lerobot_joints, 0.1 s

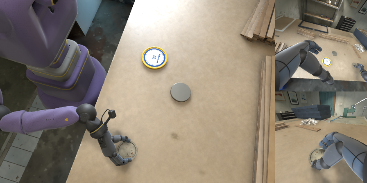R joints 45 52 -44 89 5 -63 127, 648 -459 17, 69 12 -72, 27 -96 10, 54, tips 19 5 106, 26 74 107, 7 74 107. L joints 95 41 -39 119 80 -95 111, 467 126 390, 8 -77 -63, -93 -28 24, 83, tips 17 11 104, 26 -92 107, 7 -92 107. Torso joints 296. Camera 710 -524 776, -11 37 -92, 96 27 0
{"right_j1.pos": 44.6, "right_j2.pos": 51.9, "right_j3.pos": -43.9, "right_j4.pos": 89.1, "right_j5.pos": 5.1, "right_j6.pos": -62.6, "right_j7.pos": 126.9, "right_grip.pos": 65, "right_thumb_x.pos": 18.6, "right_thumb_y.pos": 4.7, "right_thumb_z.pos": 105.8, "right_index_x.pos": 26.3, "right_index_y.pos": 74.0, "right_index_z.pos": 106.7, "right_middle_x.pos": 7.2, "right_middle_y.pos": 74.0, "right_middle_z.pos": 106.7, "left_j1.pos": 95.0, "left_j2.pos": 41.1, "left_j3.pos": -39.0, "left_j4.pos": 119.5, "left_j5.pos": 79.8, "left_j6.pos": -95.1, "left_j7.pos": 111.4, "left_grip.pos": 100, "left_thumb_x.pos": 16.7, "left_thumb_y.pos": 10.8, "left_thumb_z.pos": 104.2, "left_index_x.pos": 26.3, "left_index_y.pos": -91.8, "left_index_z.pos": 106.6, "left_middle_x.pos": 7.2, "left_middle_y.pos": -91.8, "left_middle_z.pos": 106.6, "t1.pos": 296.3}

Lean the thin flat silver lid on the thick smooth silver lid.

{"right_j1.pos": 45.2, "right_j2.pos": 51.9, "right_j3.pos": -43.7, "right_j4.pos": 89.9, "right_j5.pos": 5.8, "right_j6.pos": -64.0, "right_j7.pos": 126.2, "right_grip.pos": 47, "right_thumb_x.pos": 17.4, "right_thumb_y.pos": 12.0, "right_thumb_z.pos": 105.8, "right_index_x.pos": 26.3, "right_index_y.pos": 69.4, "right_index_z.pos": 106.7, "right_middle_x.pos": 7.2, "right_middle_y.pos": 72.5, "right_middle_z.pos": 106.7, "left_j1.pos": 95.1, "left_j2.pos": 41.1, "left_j3.pos": -39.0, "left_j4.pos": 119.5, "left_j5.pos": 79.8, "left_j6.pos": -95.1, "left_j7.pos": 111.4, "left_grip.pos": 100, "left_thumb_x.pos": 16.7, "left_thumb_y.pos": 10.8, "left_thumb_z.pos": 104.2, "left_index_x.pos": 26.3, "left_index_y.pos": -91.7, "left_index_z.pos": 106.6, "left_middle_x.pos": 7.2, "left_middle_y.pos": -91.7, "left_middle_z.pos": 106.6, "t1.pos": 296.2}
